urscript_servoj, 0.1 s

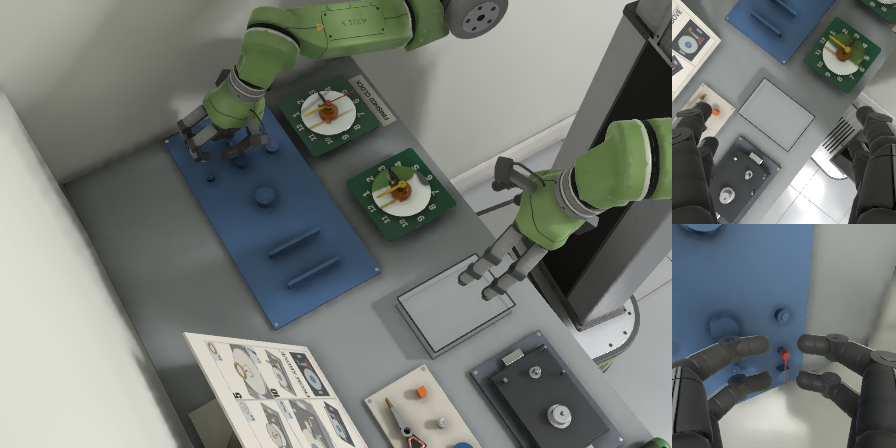R joints 2 9 11 81 154 85 145, 627 -225 44, 49 -4 -87, 87 15 48, 22, tips 19 -19 131, 18 19 131, -18 18 131, -18 -19 131. L joints 11 -36 41 130 130 162 155, 346 164 213, 31 -28 -91, -71 -70 -2, 126, tips 18 74 147, 18 -74 147, -18 -74 147, -18 74 147. Torso joints 787. Base. Camera 718 499 1054, -20 -45 -87, -92 39 1
servoj([0.0391, 0.1604, 0.1852, 1.4158, 2.6872, 1.4847, 2.5349]) # right
rq_move(212) # right
set_thumb([0.019, -0.019, 0.131]) # right
set_index([0.018, 0.019, 0.131]) # right
set_middle([-0.018, 0.018, 0.131]) # right
set_ring([-0.018, -0.019, 0.131]) # right
servoj([0.1985, -0.6332, 0.7070, 2.2736, 2.2753, 2.8224, 2.6972]) # left
rq_move(0) # left
set_thumb([0.018, 0.074, 0.147]) # left
set_index([0.018, -0.074, 0.147]) # left
set_middle([-0.018, -0.074, 0.147]) # left
set_ring([-0.018, 0.074, 0.147]) # left
set_torso([0.787])
set_base([0.000, 0.000, 0.0000])

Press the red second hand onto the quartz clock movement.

servoj([0.0426, 0.3369, 0.1779, 1.2108, 2.6136, 1.6942, 2.4455]) # right
set_index([0.018, 0.019, 0.130]) # right
set_middle([-0.018, 0.018, 0.130]) # right
servoj([0.1977, -0.6316, 0.7075, 2.2712, 2.2746, 2.8228, 2.6975]) # left
set_base([0.000, 0.000, 0.0001])
